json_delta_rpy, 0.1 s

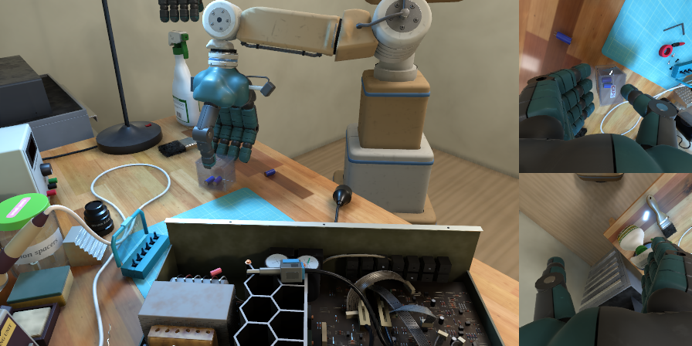R 613 62 314, 0 0 -100, 0 100 0, 156, tips 0 -96 181, 43 93 184, 14 93 184, -14 93 184, -43 93 184. L 435 509 74, 8 22 -97, 25 94 23, 54, tips 0 43 180, 43 -36 184, 14 -36 184, -14 -36 184, -43 -36 184. Camera 217 1244 449, 15 -86 -49, -99 -15 -4

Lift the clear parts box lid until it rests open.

{"left": {"grip": 0.23, "thumb": {"thumb_x": 0.0, "thumb_y": -3.3, "thumb_z": 0.3}, "index": {"index_x": 0.0, "index_y": 2.0, "index_z": 0.0}, "middle": {"middle_x": 0.0, "middle_y": 2.0, "middle_z": 0.0}, "ring": {"ring_x": 0.0, "ring_y": 2.0, "ring_z": 0.0}, "little": {"little_x": 0.0, "little_y": 2.0, "little_z": 0.0}}}
